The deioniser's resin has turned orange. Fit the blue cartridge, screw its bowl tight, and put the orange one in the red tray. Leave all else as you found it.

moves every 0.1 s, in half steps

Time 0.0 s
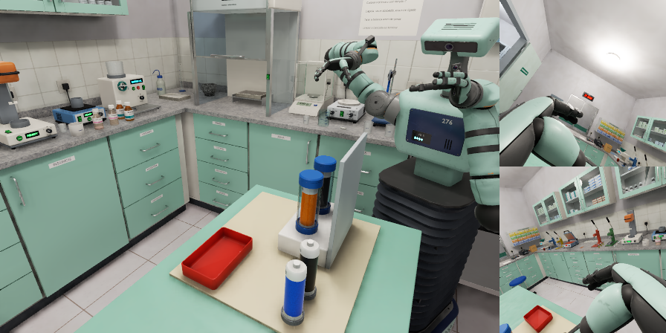C525 R568537496475548416404496526080t513490603i518589604m503590605e596530600 L596528414400502505505540592081t513510603i518411604m503411605e653603401

R503496500 L503498500
B500499501
R504498501 B500496504
R503498502 B501491507
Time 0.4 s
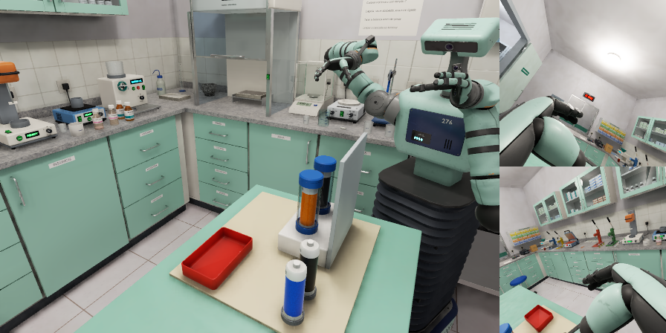C525 R568537496475548416403496526080t513490603i518589604m503590605e596529600 L596528413400502504505540592081t513510603i518411604m503411605e653603402

L502496504 B501486510
B501482514
B501478518
B502474521
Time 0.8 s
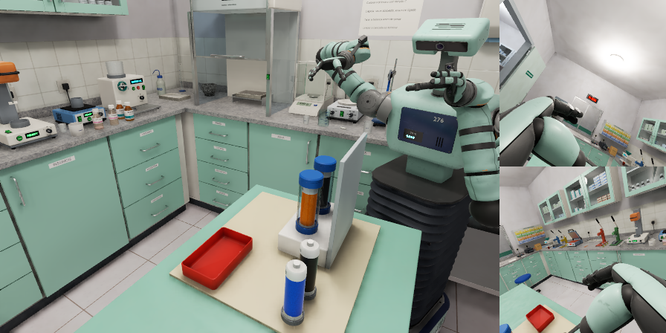C525 R563537498480548414402496521080t513490603i518589604m503590605e587529602 L596528417400502499500540592081t513510603i518411604m503411605e653603407

B503470524
B503467528
B503463531
B503458534
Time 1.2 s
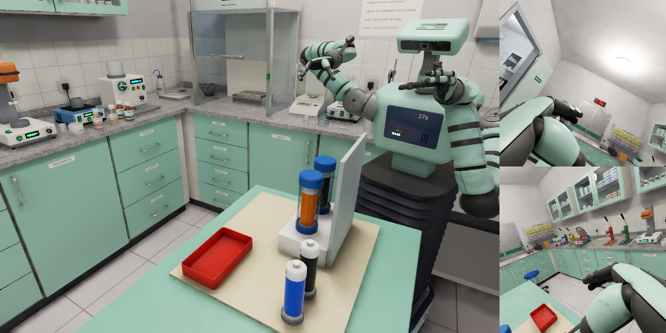C525 R555537499487548413401496512080t513490603i518589604m503590605e570529605 L594528421400502491492540591081t513510603i518411604m503411605e652603416

B504455536
B505452539
B505448542
B505445545
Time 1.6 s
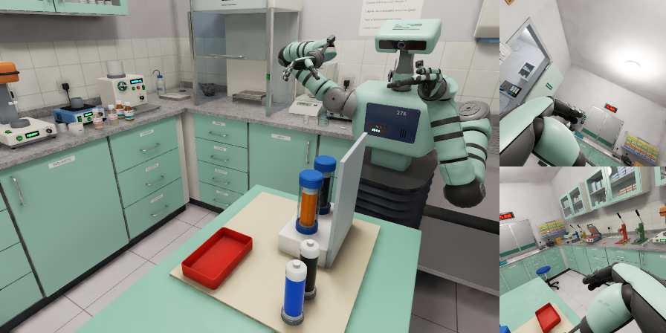C525 R544537500497548412400496501080t513490603i518589604m503590605e545529607 L591528427402502480482540590081t513510603i518411604m503411605e649603429

B506443547
B506440548
B506438550
B507436553
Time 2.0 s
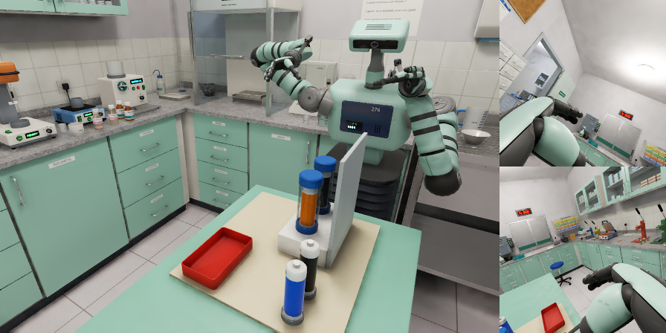C525 R527537499512548413401496484080t513490603i518589604m503590605e514529605 L586528435407502463467540586081t513510603i518411604m503411605e644603445

B507433554
B507431556
B508431557
B508429558
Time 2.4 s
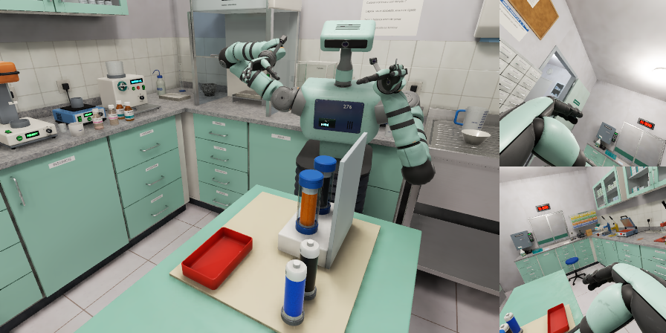C525 R509537495527548416406496467080t513490603i518589604m503590605e479529597 L579528442415502448453540579081t513510603i518411604m503411605e634603461

B508428558
B508427559
B508427560
B508427560
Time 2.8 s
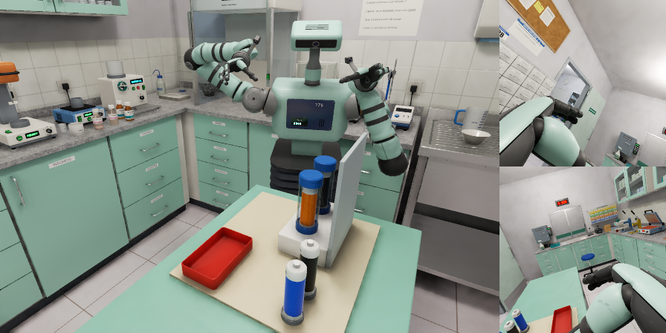C525 R494537488540548422412496452080t513490603i518589604m503590605e444529582 L572528447424502435441540570081t513510603i518411604m503411605e621603477

B508427559
B508427559
B508428559
B508428559
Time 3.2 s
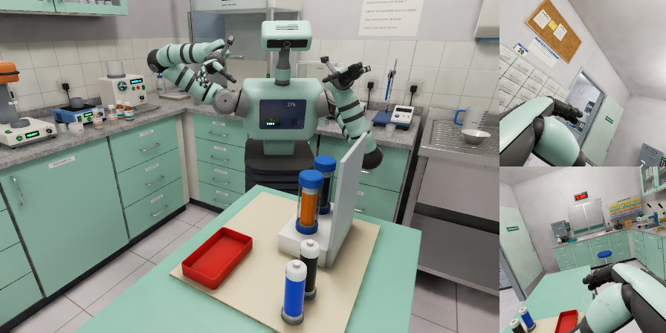C525 R477537476555548432424496435080t513490603i518589604m503590605e412529561 L561528452439502421428540556081t513510603i518411604m503411605e606603490

B508429558
B508431556
B507433554
B507435554
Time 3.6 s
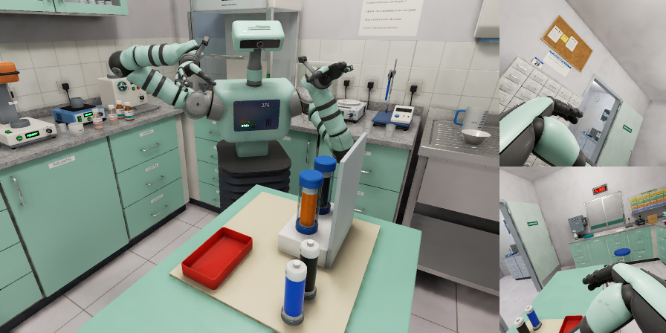C525 R466537465565548441435496424080t513490603i518589604m503590605e386529535 L552528454452502412420540545081t513510603i518411604m503411605e589603500

B507437552
B506439550
B506441548
B505444546
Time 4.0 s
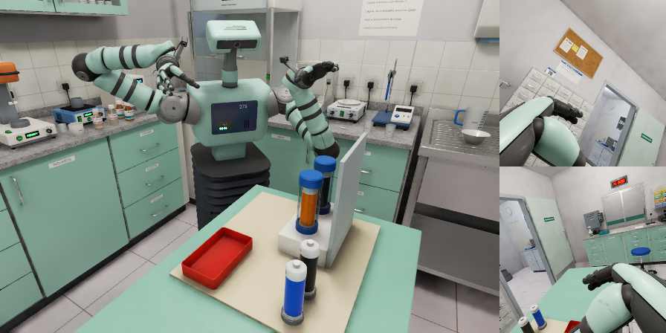C525 R456537451574548453449496414080t513490603i518589604m503590605e367529509 L543528455468502405413540530081t513510603i518411604m503411605e573603506

B505446543
B505450540
B504453538
B504457536
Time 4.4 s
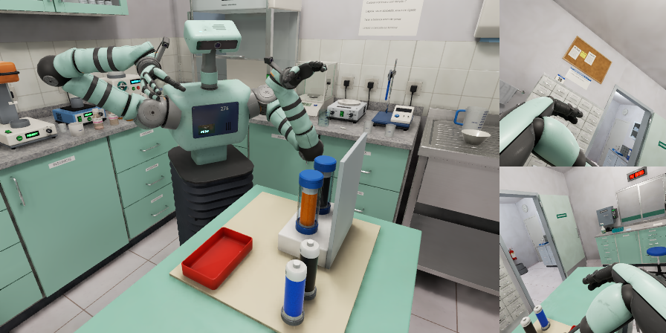C525 R450537440580548463460496409080t513490603i518589604m503590605e354529486 L536528455480502402410540519081t513510603i518411604m503411605e559603509

B504460533
B503464529
B502468526
B502472523
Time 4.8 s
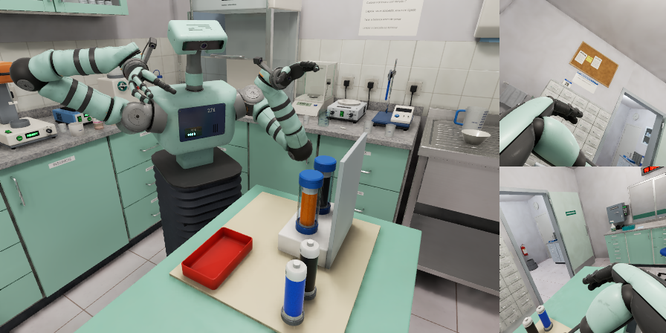C525 R447537432582548469467496406080t513490603i518589604m503590605e347529468 L532528454488502401409540512081t513510603i518411604m503411605e548603510

B502476519
B502480516
B501485513
B501489509
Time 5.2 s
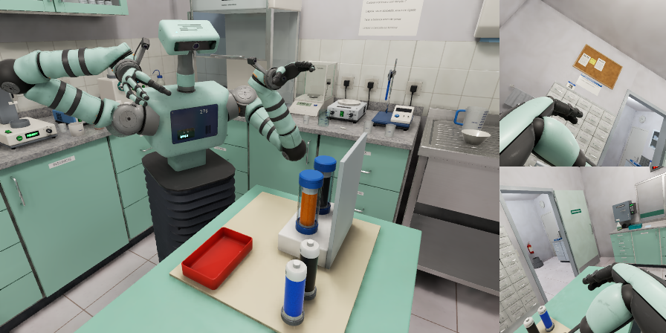C525 R446537427584548474473496404080t513490603i518589604m503590605e344529457 L529528453494502400409540507081t513510603i518411604m503411605e543603510

B500493505
hold
hold
hold
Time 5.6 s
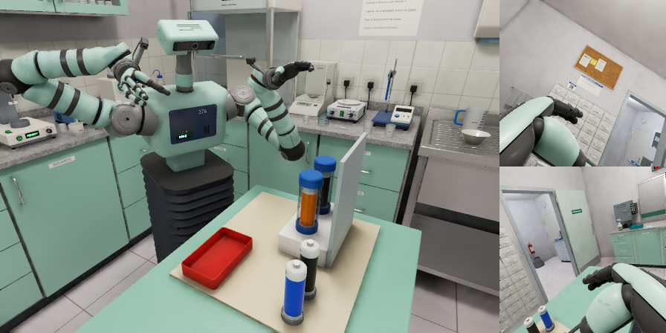C525 R446537427584548474473496404080t513490603i518589604m503590605e343529456 L529528454494502400408540506081t513510603i518411604m503411605e542603510

hold
hold
hold
hold
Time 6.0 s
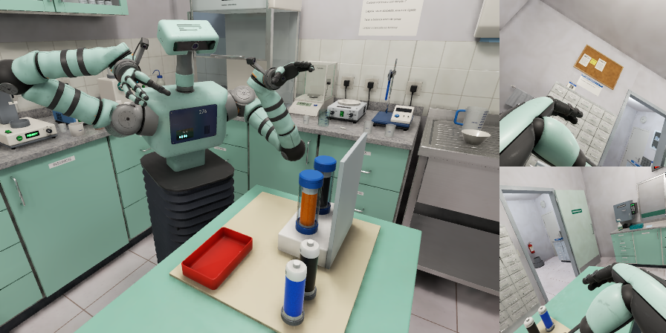C525 R446537426584548474473496404080t513490603i518589604m503590605e343530455 L529528453494502400408540506081t513510603i518411604m503411605e542603510

hold
hold
hold
B502495502
B505485507
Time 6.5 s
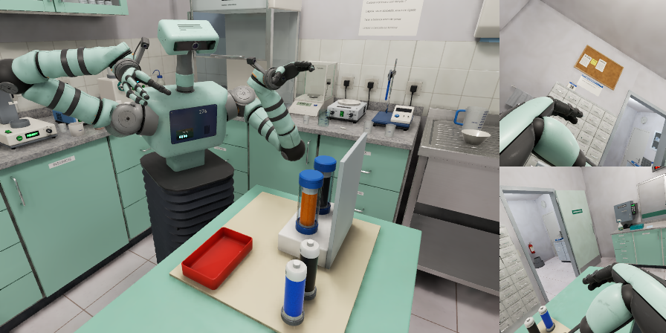C525 R446536427584548474473495404080t513490603i518589604m503590605e343530455 L529528454494502400408540506081t513510603i518411604m503411605e541603510

B508475512
B512465516
B515457520
B517450523
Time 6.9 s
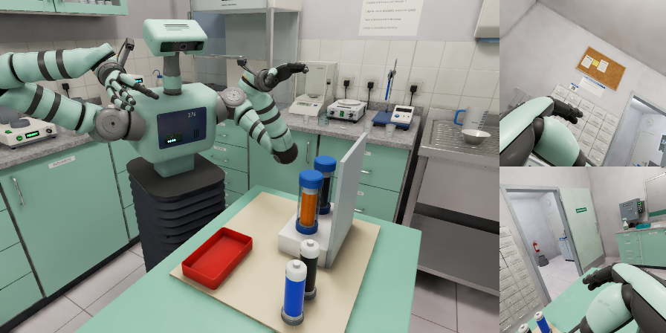C525 R441537412585548479479496402080t513490603i518589604m503590605e338530437 L522528444500502400408540501081t513510603i518411604m503411605e533603502

B519445526
B521441528
B522439528
B522439528
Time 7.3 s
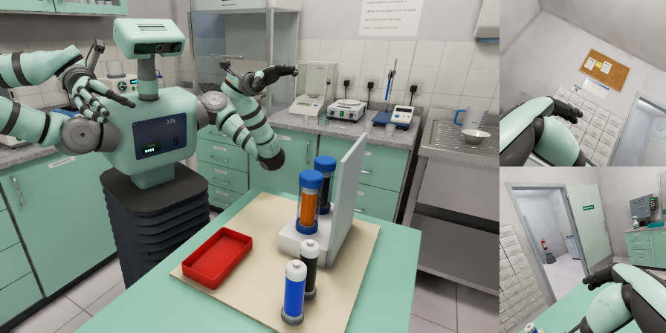C525 R436537390587548487487496401080t513490603i518589604m503590605e331529408 L514528429509502400409540493081t513510603i518411604m503411605e520603489

B521441527
B520444526
B518450524
B515456521
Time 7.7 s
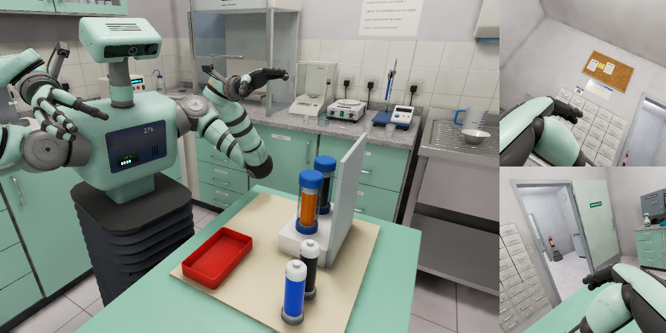C525 R433537369588547494495496400080t513490603i518589604m503590605e327529378 L507528414516502401409540486081t513510603i518411604m503411605e509603474

B512464517
B509473512
B506484507
hold
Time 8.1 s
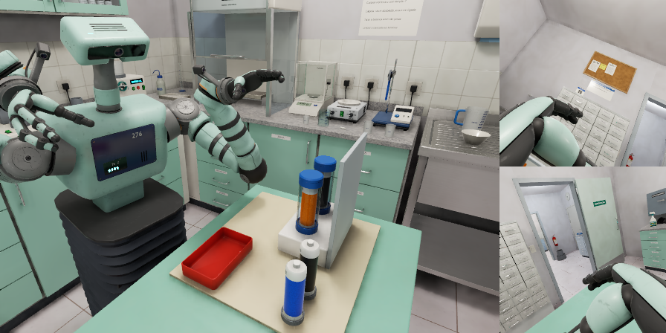C525 R432537360588547497498496400080t513490603i518589604m503590605e325529364 L505528407520502402410540483081t513510603i518411604m503411605e504603467

hold
hold
hold
hold
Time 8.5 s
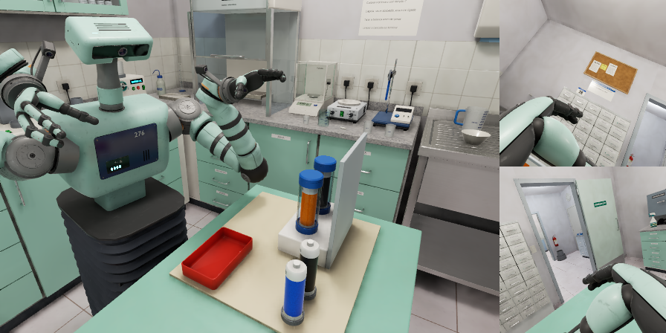C525 R432537362588548496498495400080t513490603i518589604m503590605e325529363 L506528409520502402410540483081t513510603i518411604m503411605e504603467

hold
hold
hold
hold
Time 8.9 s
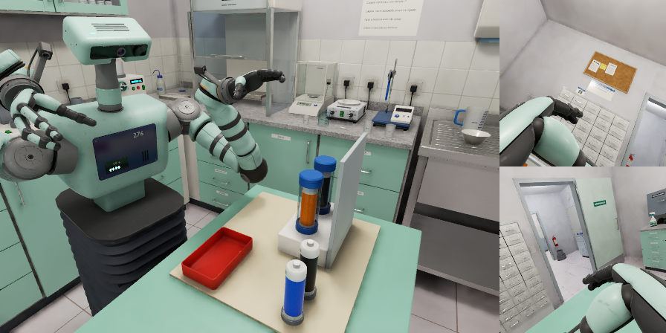C525 R432537361588548496498496400080t513490603i518589604m503590605e325530363 L506528408520502402410540483081t513510603i518411604m503411605e504603466

hold
L503498503504502499500
L504500502507504499500
L510504502510506497500
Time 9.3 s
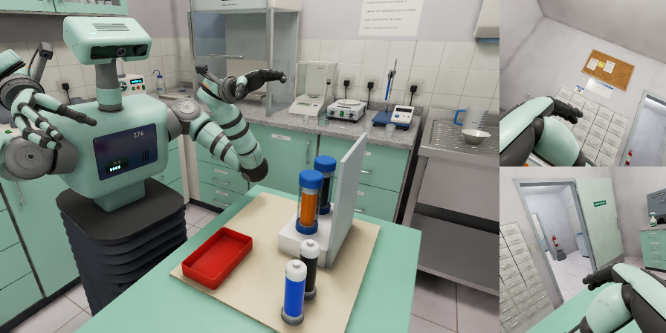C525 R432537361588548496498496400080t513490603i518589604m503590605e325530363 L506529408517505402410541486081t513510603i518411604m503411605e504603467

L517508504516508494500
L521510506523510493500
L524512506528512492500
L525516505530514493500
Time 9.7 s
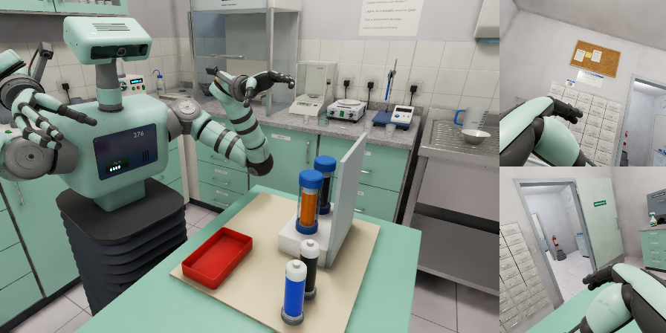C525 R432537361588548496498496400080t513490603i518589604m503590605e325530363 L511533409510523403412547502081t513510603i518411604m503411605e509601474

L527520504532516491500
L527522504532516491500
L525522502532514491500
L525524502532514491500
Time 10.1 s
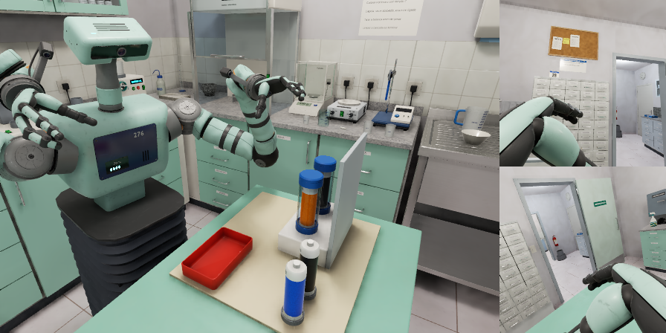C525 R432537361588548496498496400080t513490603i518589604m503590605e325530363 L516538409502543410416550522081t513510603i518411604m503411605e514597483

L525524502532516491500t500498501i500502501m500503500
L524524501532516491500t500495501i500505501m500505500
L524526501532514491500t500496501m500505500
L523526502532514491500t500497501m500501500
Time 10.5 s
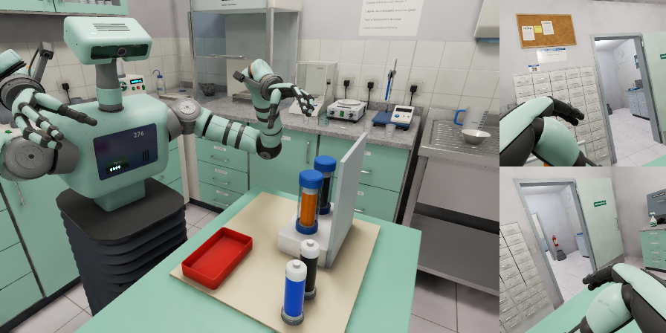C525 R432537361588548496498496400080t513490603i518589604m503590605e325530363 L522545409496564423423547543079t513506604i518416605m503415605e517592489

L521526500533516493500t500492501i500503501m500502500
L523528499533516493500t500498500i500501500m500502500
L523528499533514490500t500496501i500503501
L521528500533514490500t500491501i500507501m500504500
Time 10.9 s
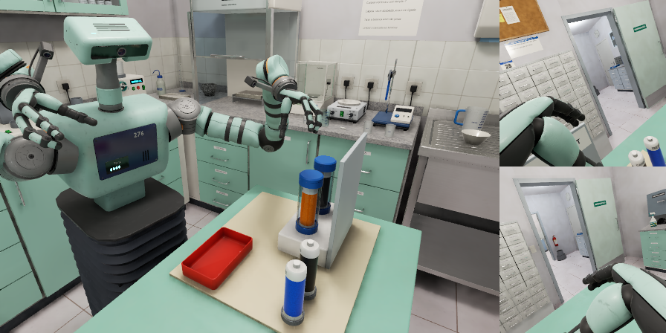C525 R432537361588548496498496400080t513490603i518589604m503590605e325530363 L528554409493584446433536565072t513502605i518418606m503417605e519586492

L520526499532516491500t500502499i500500499m500501500
L520526499532516491500t500504499i500498499
L520526499532514491500
L520526499532514491500m500499500e500480479
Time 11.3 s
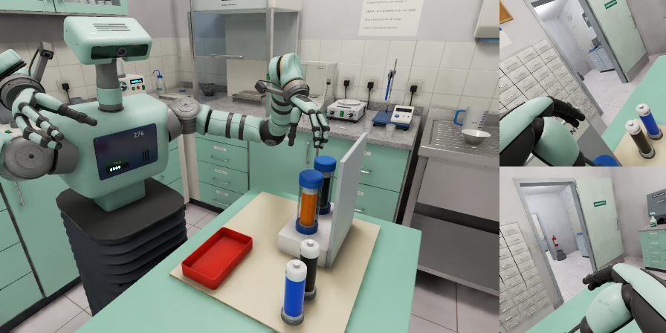C525 R432537361588548496498496400080t513490603i518589604m503590605e325530363 L533561409493595469444522580073t513504605i518418605m504418605e520580491

L517524499531514490500
L517522499529514491500
L516518500528512492500
L510514499523510493500
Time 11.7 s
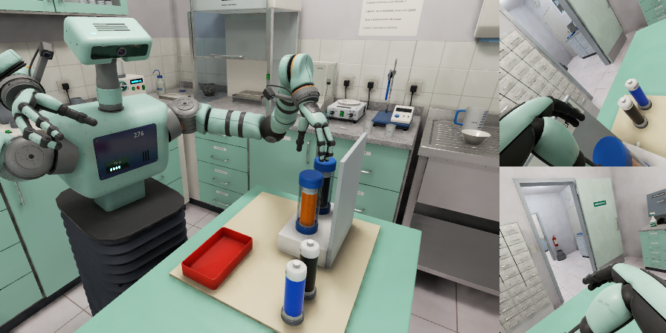C525 R432537361588548496498496400080t513490603i518589604m503590605e325530363 L537566409497600492454506588074t513504605i518418605m504417605e520575486

L508510501518508493500
L506506500512506495500
L503502500506504498500
hold
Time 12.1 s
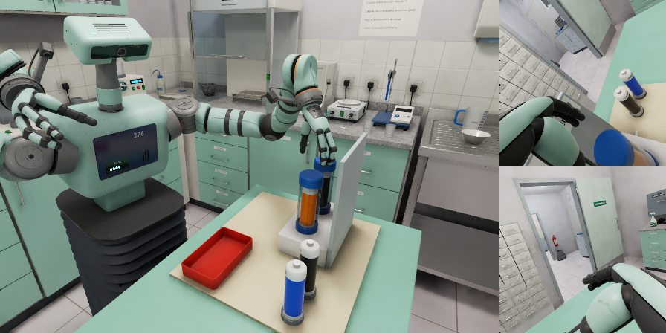C525 R432537361588548496498496400080t513490603i518589604m503590605e325530363 L538568409500600499457500590074t513504605i518418605m504417605e520573484

L500496503502500499500
hold
hold
L497498503
hold
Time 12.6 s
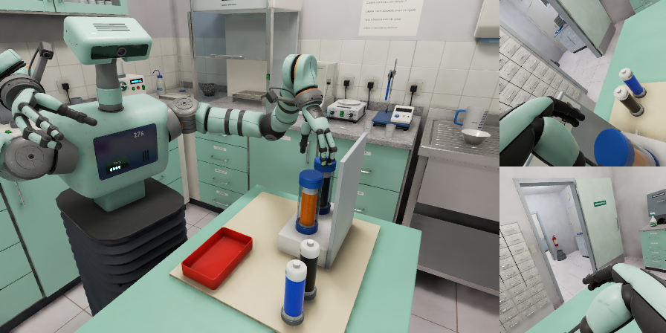C525 R432537361588548496498496400080t513490603i518589604m503590605e325530363 L538568409500600500457500590074t513504605i518418605m504417605e520573484

R497498500
R497498490502498499500
R497500474504496499500 L498496501
R496508459506494500500
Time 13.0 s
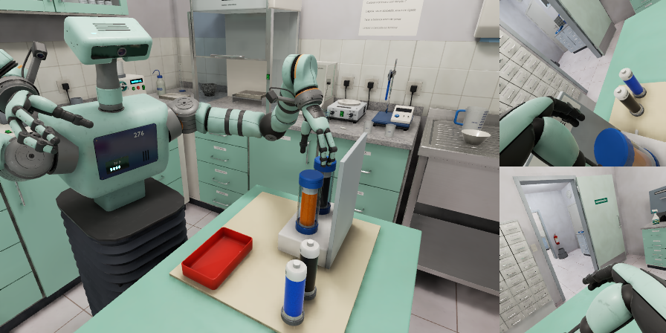C525 R432537359588547499500497400080t513490603i518589604m503590605e325534360 L538568409500600500457500590074t513504605i518418605m504417605e520573484

R505522446510490502500e507570452
R520540446511482507500e523586441
R543556458508472509500e551598433
R571572482506462513500e578602431
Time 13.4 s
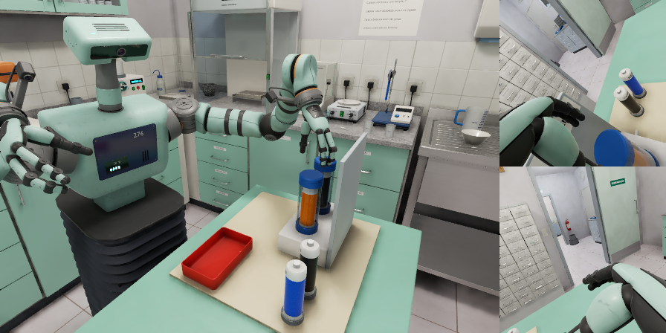C525 R437546348585551515514505401080t513490603i518589604m503590605e331553347 L538568409500600500457500590074t513504605i518418605m504417605e520573484

R597584515500452518500e609598437
R613588554491446521500e628582450
R619586585484440521500e639562466
R610578609480440520500e640544483
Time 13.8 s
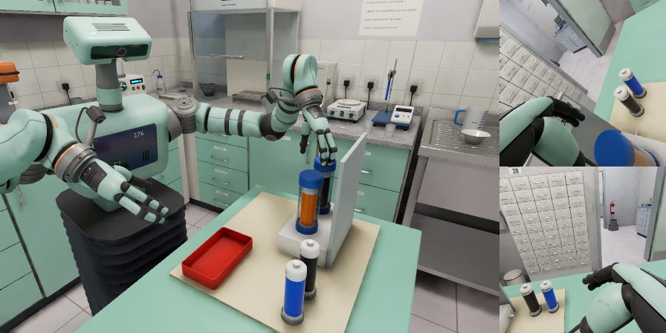C525 R461566358563564543552506415080t513490603i518589604m503590605e358570336 L538568409500600500457500590074t513504605i518418605m504417605e520573484

R591566617476444518500e631528497
R568552608476452515500
R544540583482462510500
R523522552488476505500
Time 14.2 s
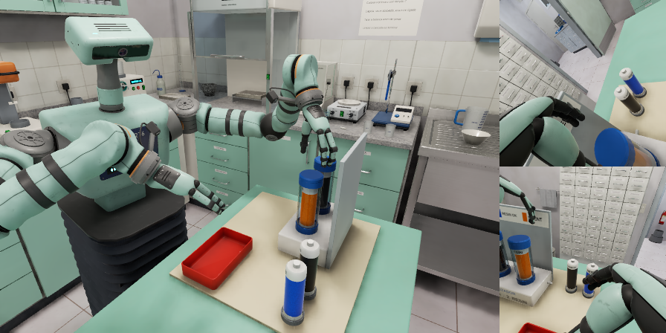C525 R477581382536579550580501441080t513490603i518589604m503590605e382574337 L539568409500600500457500590074t513504605i518418605m504417605e520573484

R505506522
hold
hold
R497498500500500500500
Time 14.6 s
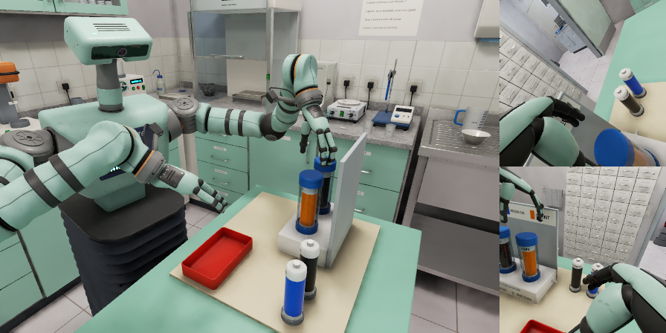C525 R477581384535580549582500442080t513490603i518589604m503590605e384574337 L538568409500600500457500590074t513504605i518418605m504417605e520573484

Lt500499500i500501500m500502500
L498502501500502500500t500498500m500501500
L496510501500506500500t500492501i500505501m500503500
L496520501500510500500t500499500i500500499m500501500
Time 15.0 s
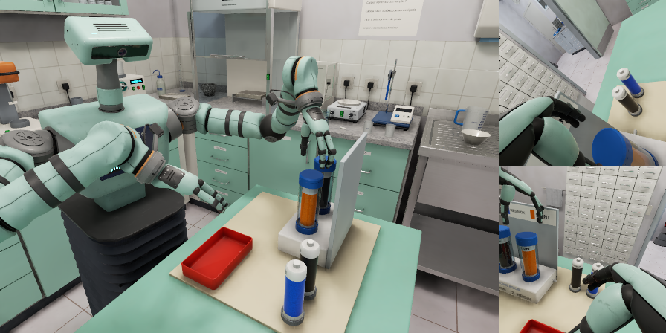C525 R477581383535580549582500442080t513490603i518589604m503590605e384574337 L538570409500600500460500592067t513500605i518421606m504419605e520574484

L496530501500514500500t500495500i500504500m500503500
L497536500500514500500t500502499i500498499m500499500
L497538500500514500500m500499500
L496532501500510500500i500498500m500499500e493534495
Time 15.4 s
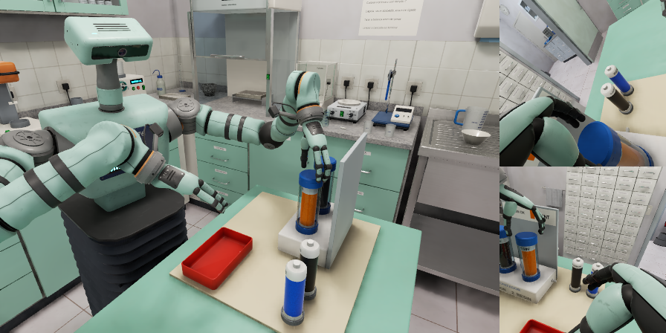C525 R477581383535580549582500442080t513490603i518589604m503590605e384574337 L538578409500600500469500595068t513500605i518420605m504420605e519581485

L496522501500506500500t500502500
L498514501
L498506501
L497502503
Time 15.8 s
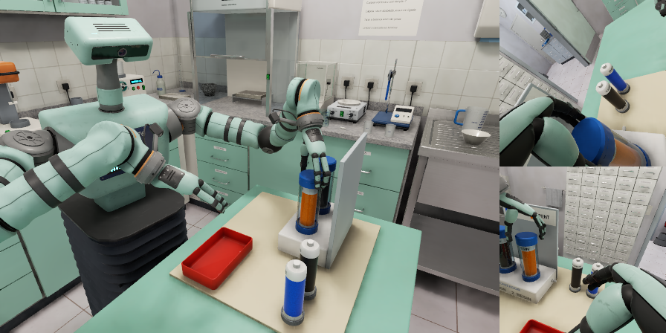C525 R477581383535580549582500442080t513490603i518589604m503590605e384574337 L538582409500600500472500596070t513502605i518420605m504419605e518584485

hold
L498496501
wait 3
L497496503
L495494504
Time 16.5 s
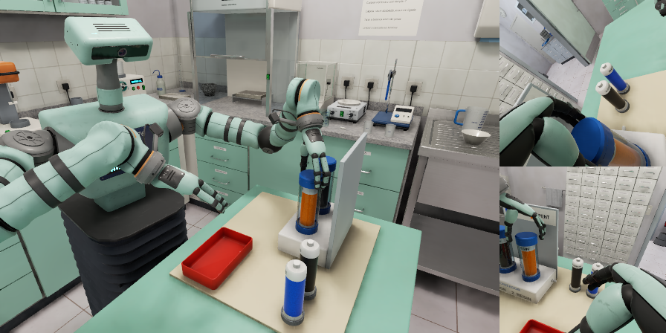C525 R477581383535580549582500442080t513490603i518589604m503590605e384574337 L538582409500600500472500596070t513502605i518420605m504419605e518585485

hold
hold
Lt500499500i500501500m500501500
L499498498t500493500i500507500m500507500
Lt500488500i500512500m500512500
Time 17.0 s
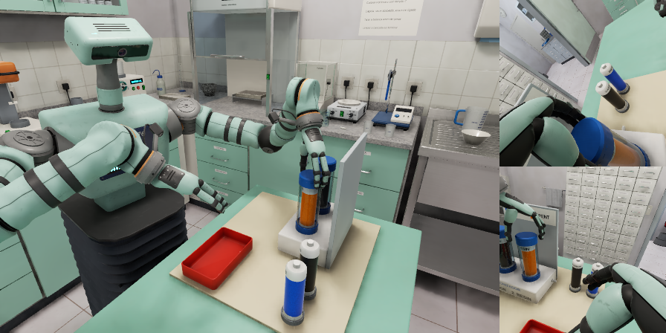C525 R477581383535580549582500442080t513490603i518589604m503590605e384574337 L538582409500600500472500596066t513500605i518422605m504421605e518584485

Lt500489500i500512500m500512500
Lt500489500i500511500m500511500
Lt500495500i500503500m500501500
Lt501482498i499511499m500504499
Lt502469495i499518498m500508498
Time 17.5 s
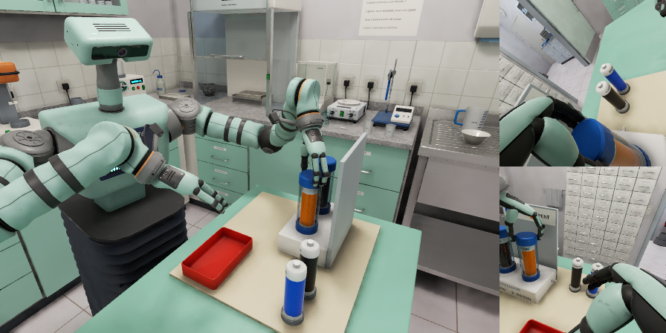C525 R477581383535580549582500442080t513490603i518589604m503590605e384574337 L538582408500600500472500596052t513494605i518429605m503429606e518584485

L498496504500494500500t502467493i499521497m500511498
L500496503500486500500t502466492i499523496m500513497
L498496501500476500500
L500496503500466500500t504467492
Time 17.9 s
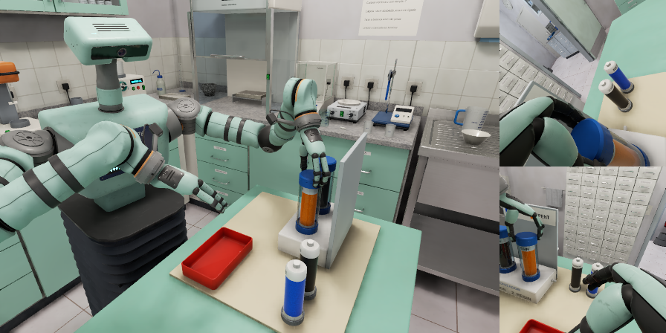C525 R477581383535580549582500442080t513490603i518589604m503590605e384574337 L537582408500600500465500594050t511492605i518430605m503429605e518584486

L501496504500454500500t507467492m500514497
L501496504500442500500e502484496
L501496504500432500500
L501496504500422500500t506475495i499518497m500511498
